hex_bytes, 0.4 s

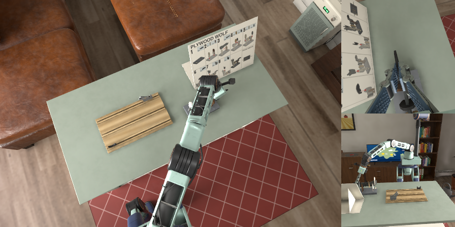R 274 1007 399, 41 89 22, 47 0 -88, 5. Base. Camera 1153, 0 96 26, 100 0 0

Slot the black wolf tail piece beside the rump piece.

7FA801804800800800E07800800800
